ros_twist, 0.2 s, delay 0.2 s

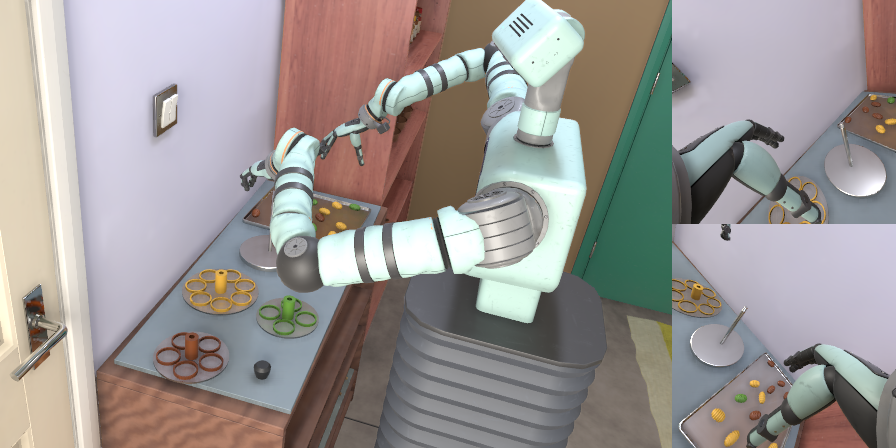R 419 -363 252, -1 1 -100, 100 7 -1, 81, tips 13 -10 103, 18 89 104, 3 90 105. L 509 -68 268, -3 -33 -94, -97 25 -6, 81, tips 13 10 103, 18 -89 104, 3 -90 105. Base. Camera 94 1142 948, 18 -85 -50, -95 -27 12

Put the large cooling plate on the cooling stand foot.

right_twist: {linear: {x: 0.000, y: 0.000, z: 0.000}, angular: {x: 0.00, y: 0.00, z: 0.00}}
right_gripper: {position: 0.081}
right_thumb: {thumb_x: 0.000, thumb_y: 0.000, thumb_z: 0.000}
right_index: {index_x: 0.000, index_y: 0.000, index_z: 0.000}
right_middle: {middle_x: 0.000, middle_y: 0.000, middle_z: 0.000}
left_twist: {linear: {x: 0.149, y: 0.104, z: -0.014}, angular: {x: -0.10, y: 0.04, z: 0.62}}
left_gripper: {position: 0.081}
left_thumb: {thumb_x: 0.000, thumb_y: 0.000, thumb_z: 0.000}
left_index: {index_x: 0.000, index_y: 0.000, index_z: 0.000}
left_middle: {middle_x: 0.000, middle_y: 0.000, middle_z: 0.000}
cmd_vel: {linear: {x: 0.000, y: 0.000}, angular: {z: 0.00}}
